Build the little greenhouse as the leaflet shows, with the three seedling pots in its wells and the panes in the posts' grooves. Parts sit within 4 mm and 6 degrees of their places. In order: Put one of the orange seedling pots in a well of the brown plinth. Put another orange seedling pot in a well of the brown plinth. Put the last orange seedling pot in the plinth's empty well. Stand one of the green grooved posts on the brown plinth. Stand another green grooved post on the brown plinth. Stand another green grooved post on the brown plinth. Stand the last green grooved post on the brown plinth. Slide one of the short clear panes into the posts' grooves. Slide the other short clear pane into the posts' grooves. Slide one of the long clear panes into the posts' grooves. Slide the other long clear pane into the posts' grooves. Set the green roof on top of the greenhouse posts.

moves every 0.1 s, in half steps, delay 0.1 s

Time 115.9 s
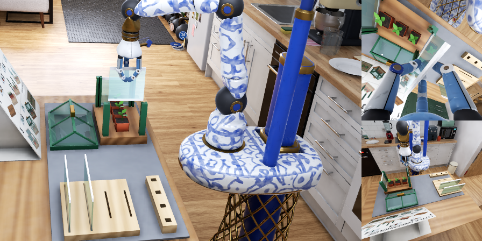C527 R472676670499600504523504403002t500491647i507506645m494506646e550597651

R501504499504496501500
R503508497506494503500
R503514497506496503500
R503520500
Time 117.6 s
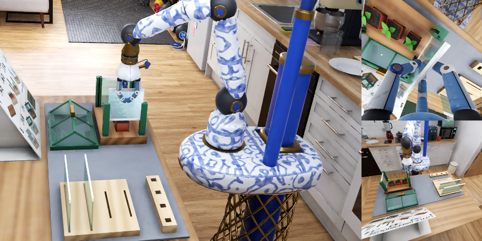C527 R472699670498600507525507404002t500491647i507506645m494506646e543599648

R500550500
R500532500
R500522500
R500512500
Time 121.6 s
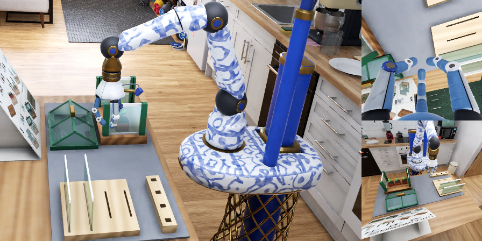C527 R462694612502600493444495417022t500481647i517510646m484509646e537603633

R483514410493540496500
R483514410491538494500
R483512410491538494500
R484512408494540494500
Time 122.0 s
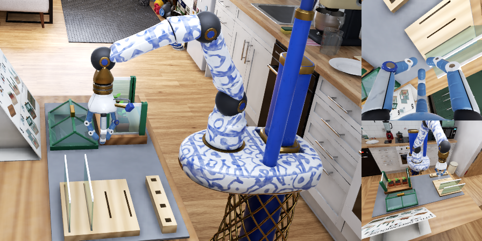C527 R458697589504599487420495440022t500481647i517510646m484509646e529610621

R485514410494538494500
R485514410493538493500
R484516417493536493500
R484518425494532494500
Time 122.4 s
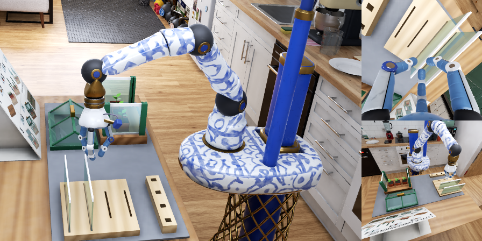C527 R455699572505598483407498462022t500481647i517510646m484509646e526616614

R488520446496522496500
R494520469496514499500
R497512489
hold
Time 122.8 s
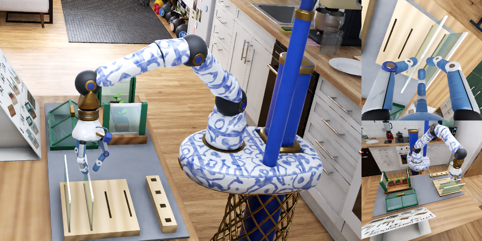C527 R454704561505598480403500476022t500481647i517510646m484509646e522623608

hold
R500498503500500500500
hold
R499504501
R499522501
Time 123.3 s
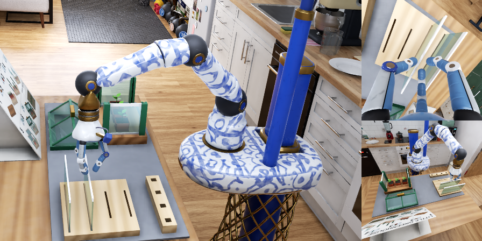C527 R453704561505598480403500477022t500481647i517510646m484509646e522623608

R499542501
R499556501e494516486
R499562501
R500550500
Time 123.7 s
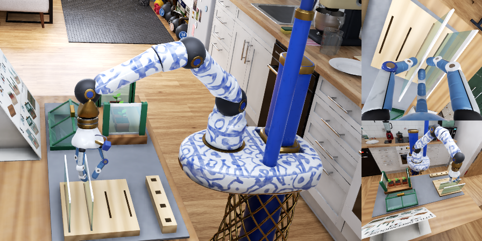C527 R453714561505598480403500476022t500481647i517510646m484509646e520626605

R500532503
R501514501
hold
hold
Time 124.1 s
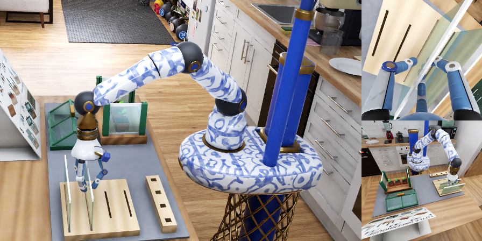C527 R453720562505598480403500476022t500481647i517510646m484509646e519628604

Rt500503500i498499500m502499500
Rt500505500i496497500m504498500
Rt500505500m504498500
Rt500505500i496497500m504498500
Rt500505500i496498500m504498500
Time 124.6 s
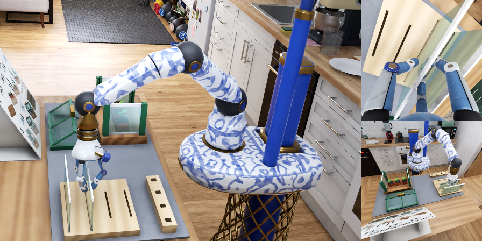C527 R453720562505598480403500476015t500485647i514508647m486508647e519628604

Rt500505500i496498500m504498500
Ri495498500m505497500
Rt500500499i500499500m505497500
Rt500499499m505496499
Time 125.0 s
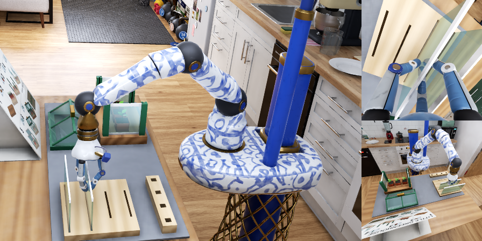C527 R453720562505598480403500477007t500489647i510507647m490506647e519628604

Rt500503499i498498499m502498499
Rt500507498i494496497m505496496
R500500500t500510496i489494495m508494494
Rt500511495i490493494m510493493
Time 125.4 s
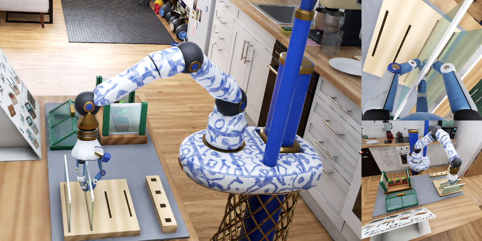C527 R453720562505598480403500476004t500489647i509506647m493505647e519628604

hold
hold
R500476500m508493494
R499450501
R500418508
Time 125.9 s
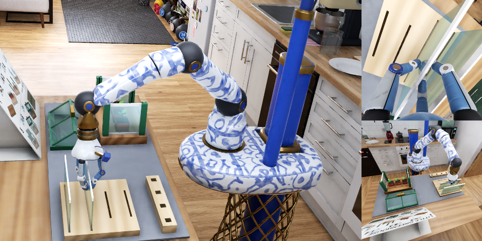C527 R453716561505598480403500477002t500490647i507505646m494505646e520626605

R499400521
R497400551
R495418582
R495438602
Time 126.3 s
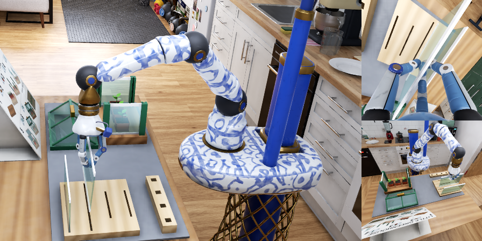C527 R453697569504598479403499477001t500490647i507505646m495505646e524617614

R493454612
R495464619e510472544
R495474619501500496500
R495478619
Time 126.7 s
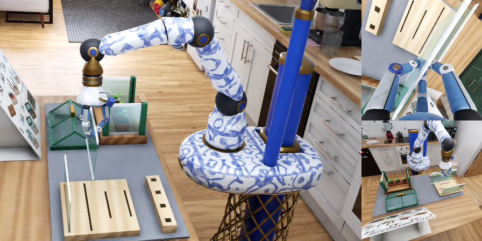C527 R452688591504598479403499477001t500490647i507505646m495505646e527612622

R492480622
R495480622
R495480619
R495480619
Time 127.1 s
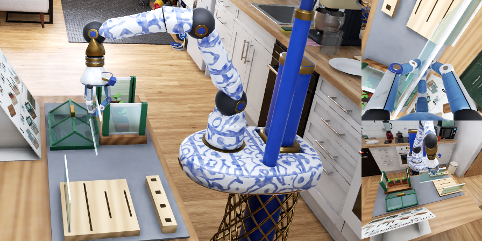C527 R451683620506598479403501477001t500490647i507505646m495505646e527608634

R494480623501500499500
R495480622
R495480619
R493480620501500499500e470512530
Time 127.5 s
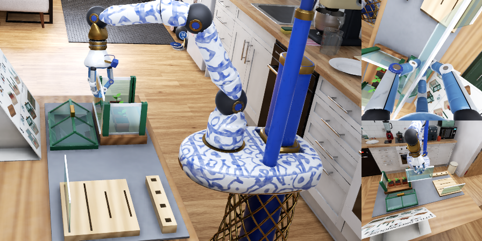C527 R450679643506598480403501477001t500490647i507505646m495505646e525607640

R493480620
R493482617501500499500
R495484622
R495488619501500499500
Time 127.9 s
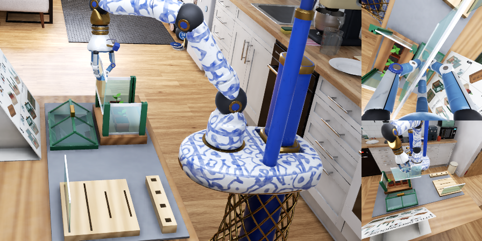C527 R449675669507598480403502477001t500490647i507505646m495505646e518611648

R495494613
R496506586
R499514555
R499510524
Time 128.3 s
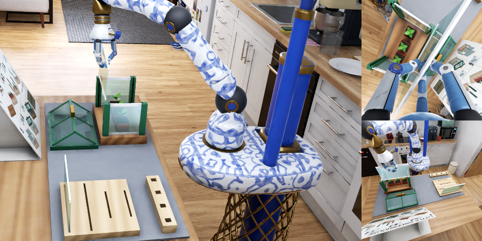C527 R448674693508598480403503477001t500490647i507505646m495505646e511617660

R499504507
hold
hold
R500502497501500496500
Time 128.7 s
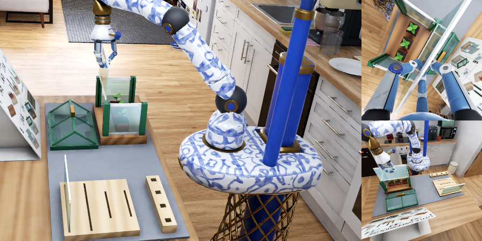C527 R448676696508598481403503477001t500490647i507505646m495505646e510618662

R499508496503498492500
R497516497501498493500
R499520499
R501518501
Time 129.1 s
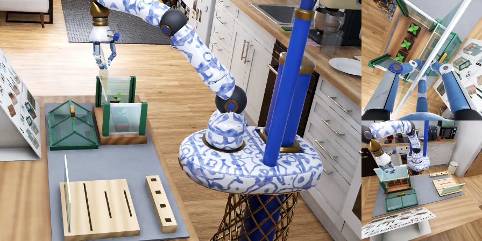C527 R448678695512598482403508476001t500490647i507505646m495505646e507620662

R500516500
R501510499
hold
hold
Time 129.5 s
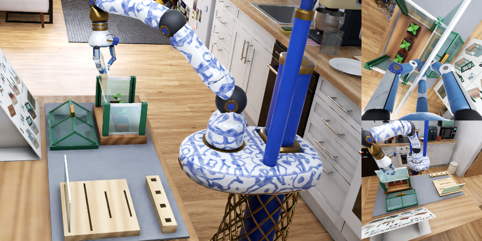C527 R448682695513597481403508476001t500490647i507505646m495505646e507620661

hold
R499516501
R500538500
R500562500e489510489
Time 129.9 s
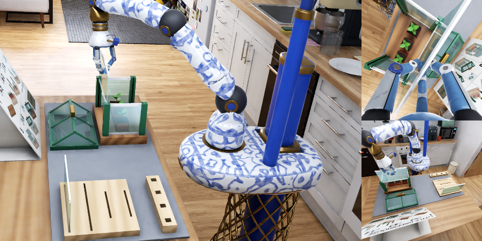C527 R448684695512598482403508476001t500490647i507505646m495505646e507621661

R500578500
R500584500
R501580501
R501568501
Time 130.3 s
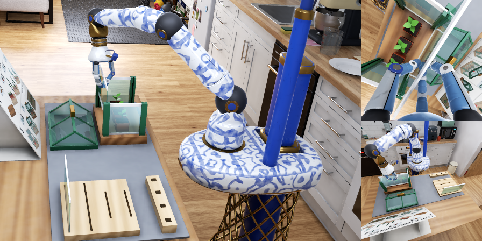C527 R447699695513597481403508476001t500490647i507505646m495505646e504623660

R500550500
R500532500
R500522500
hold
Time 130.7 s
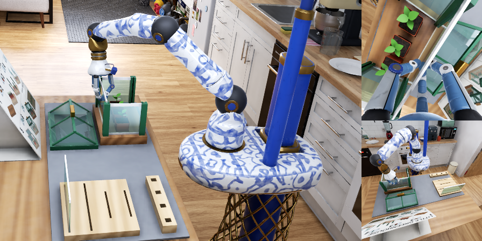C527 R448711696513597481403508476001t500490647i507505646m495505646e501626660

R501502499
Rm507494496
hold
R500502500t500508496i494496496m505495496
Rt500503499i498498499m502498499
Rt500499500i501500500m499500500
Rt500498500i501500500m499500500
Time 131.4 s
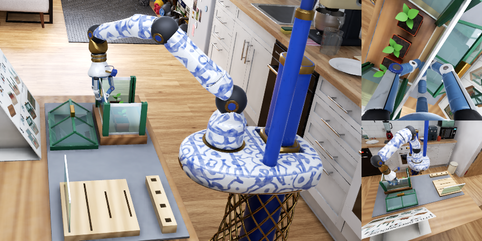C527 R448712696512598482403508476002t500490647i507505646m494505646e501627660

Rt500498500i502501500m498501500
Rt500498500i502501500m498501500
Rt500495500i505503500m494503500
Rt500496499i506503500m493503500
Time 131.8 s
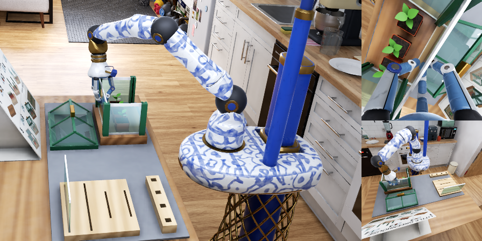C527 R448713696512598482403508476007t500487648i509506646m493506646e501627660

Ri505502500m494502500
hold
Ri501500501m498500501
hold
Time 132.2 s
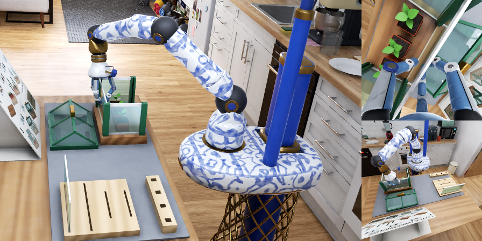C527 R448713696512598482403508476017t500483647i514509646m486509646e501627660

hold
R500484500
R500464500
R500440500
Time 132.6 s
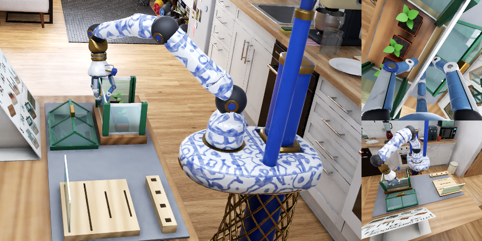C527 R448710696512598482403508476018t500483647i514509647m485509647e502626660

R500424500t500498500i502501500m498501500
R500422497
R500432492
R498450467i501500500e511486480
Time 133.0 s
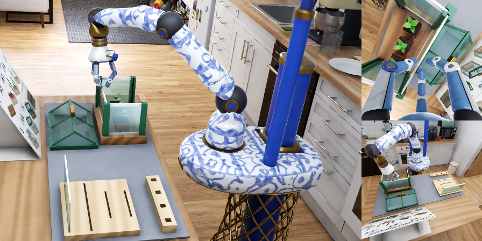C527 R448695695512598482403507476021t500481647i516510647m484510647e505622660

R497468441e514484466
R494484418499500501500e520480457
R494492407
R495496402
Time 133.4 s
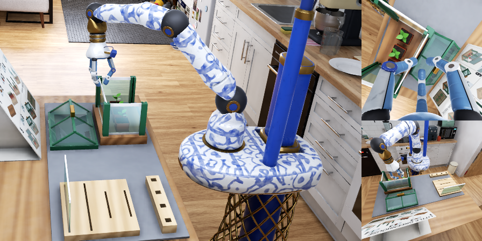C527 R447689681511598481403506476022t500481647i516509647m483510647e509618654

R495500402500500500500
R494502401500500503500
R494504401
R495506402
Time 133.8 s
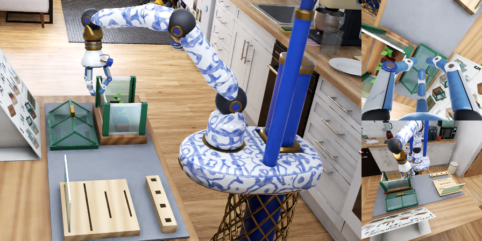C527 R445689660510598482403505476022t500481647i516509647m483510647e513614645

R494506401499500501500
R495506402
R494508404499500501500
R494508404e504506462
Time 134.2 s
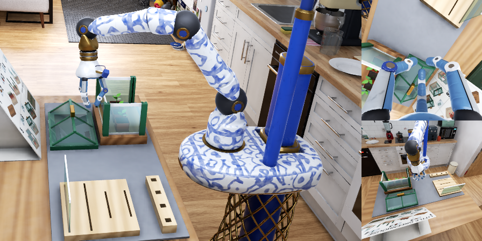C527 R444690638509598481403505476022t500481647i516509647m483510647e516613637

R494508401499500501500e504508459
R495510402e503510463
R494512404497500503500e501512465
R494510404
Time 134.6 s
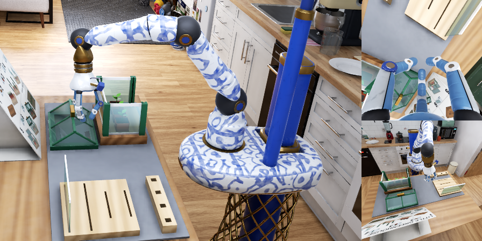C527 R442693617509598481403504476022t500481647i516509647m483510647e516615629

R495512402
R494512404500502503500
R492512405
R494512404
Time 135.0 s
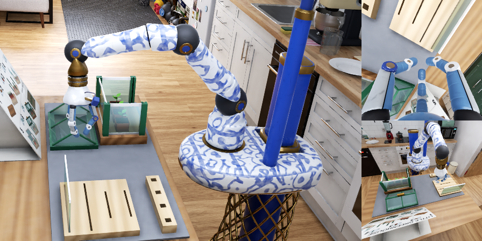C527 R441695596507598481403502477022t500481647i516509647m483510647e516619621

R494514404497500503500
R494514404
R495516405
R494520410500500503500
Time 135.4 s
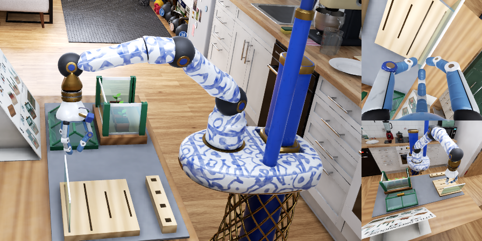C527 R439698574506598480403502477022t500481647i516509647m483510647e513627613

R495520417
R497520438497500503500
R497520463
R499510484
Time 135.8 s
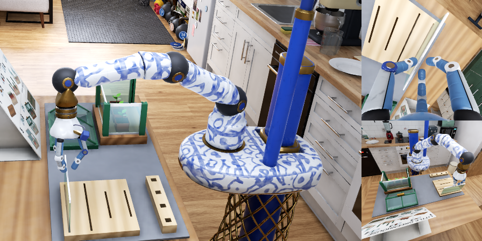C527 R438703559505598480403500476022t500481647i516509647m483510647e509637606

hold
R500500500
hold
R500502500
R500518500
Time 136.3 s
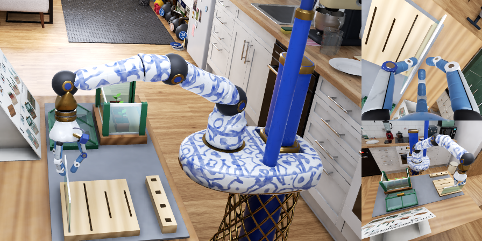C527 R438704558505598480403500477022t500481647i516509647m483510647e509638605

R501540501
R501556501
R499562501e500518486
R499552501
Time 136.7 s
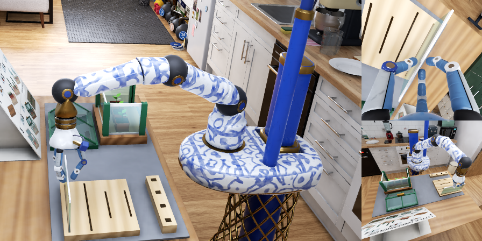C527 R438711558505598480403500476022t500481647i516509647m483510647e508640604

R500536500
R501516501
R501504501
hold
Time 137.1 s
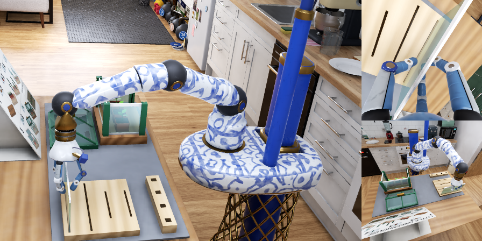C527 R438720558505598480403500476022t500481647i516509647m483510647e508642602

Rt500503500i497498500m503498500
Rt500505500i495497500m505497500
hold
Rt500505500i495497500m505497500
Rt500505500i495497500m505497500
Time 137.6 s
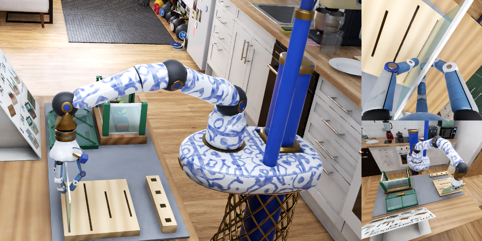C527 R438720558505598480403500476014t500485647i513507647m487508647e508642602

Rt500505500i495497500m505497500
Rt500500499m505497499
Rt500499499i500499499m506496499
Rt500504498i496497497m504497497
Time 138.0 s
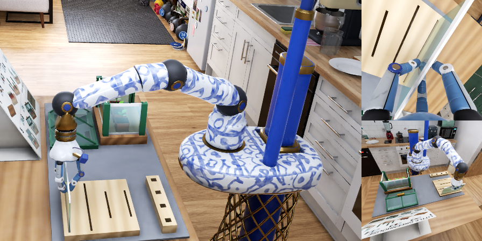C527 R438720558505598480403500476006t500488647i509506648m491506648e508642602

Rt500508497i492495495m507495495
Rt500511496i488493493m509494493
hold
hold
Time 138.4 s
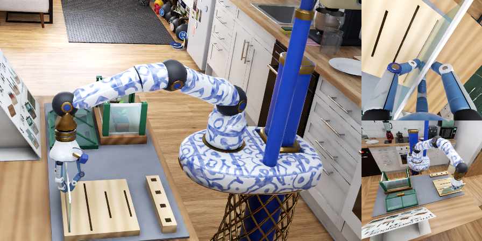C527 R438720558505598480403500476001t500489647i506504646m494504646e508642602

hold
R500478500
R500452500
R500420503
R500396508t500510495
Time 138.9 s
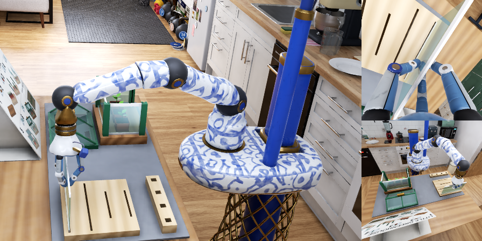C527 R438710558504598480403499476001t500489647i506504646m494504646e509639603

R509392531
R516404555
R523420579
R529436596
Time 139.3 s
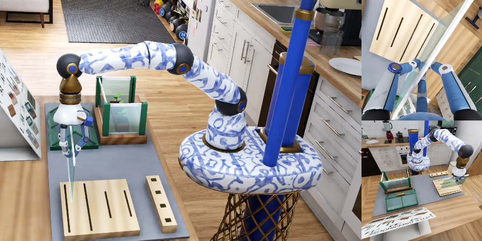C527 R440691566504598479403499477001t500489647i506504646m494504646e512631608

R533450606
R534460610
R533468612503500497500e540452545
R532472613e537460542
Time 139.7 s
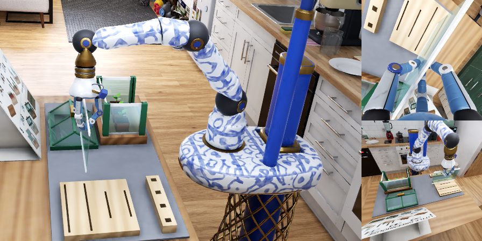C527 R447681589504598479403499477001t500489647i506504646m494504646e522615619

R533476614
R534480616
R533482617501500496500
R533486614
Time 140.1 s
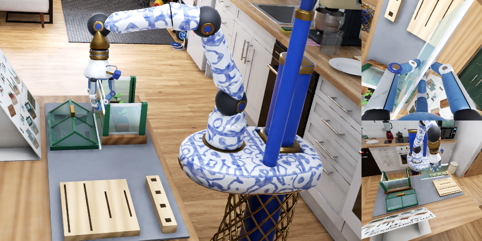C527 R455676613505598479403500477001t500489647i506504646m494504646e531606630

R533488614
R534488616
R533488617
R533490617
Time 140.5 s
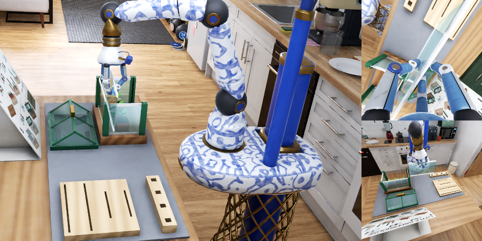C527 R462674638506598479403501477001t500489647i506504646m494504646e538602640

R534492616503498497500
R534492616
R533492614
R532494616
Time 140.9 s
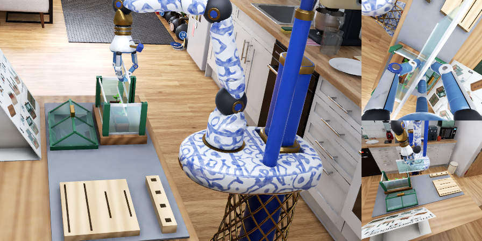C527 R470672666507598480403502476001t500489647i506504646m494504646e541600648

R533498617
R533500617501500499500e472508517
R534504613
R530510603501500499500
